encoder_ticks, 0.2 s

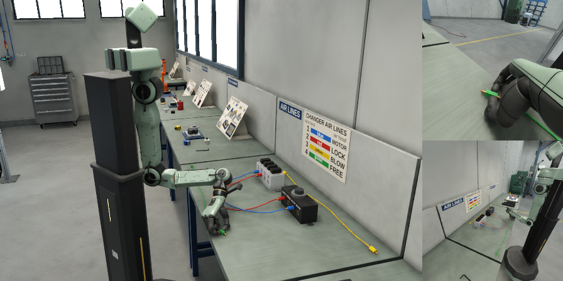R joints 58 -7 104 -46 -101 128, 118 -388 -3, -7 -43 -90, -100 9 4, 2, tips 22 40 126, 25 69 130, 8 52 80, -13 49 72. Torso joints 725. Base. Camera -817 -1240 848, 68 66 -32, 69 -73 -3
2705,1973,3236,1520,894,3499,2,22,40,126,25,69,130,8,52,80,-13,49,72,725,0,0,2048

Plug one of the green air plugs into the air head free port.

2704,1973,3250,1518,883,3489,0,25,55,120,28,53,121,8,52,77,-13,50,70,725,0,0,2048
